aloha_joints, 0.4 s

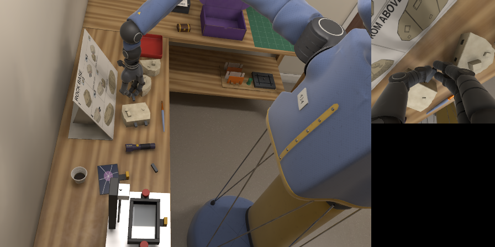R joints 93 59 -124 100 -61 -3 -93, 661 -491 59, -5 0 -100, -74 -68 4, 2, tips 0 -13 177, 15 9 177, -15 13 178. Torso joints 847. Base. Camera 722 578 1290, -20 -58 -79, -98 9 18
[1.621, 1.033, -2.168, 1.753, -1.063, -0.047, -1.617, 0.01, 0.000, -0.013, 0.177, 0.015, 0.009, 0.177, -0.015, 0.013, 0.178, 0.847, 0.000, 0.000, 0.000]

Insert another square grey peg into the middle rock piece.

[1.540, 1.033, -2.102, 1.723, -1.067, -0.075, -1.643, 0.00, 0.000, -0.010, 0.175, 0.015, 0.009, 0.177, -0.015, 0.009, 0.177, 0.851, 0.000, 0.000, 0.000]
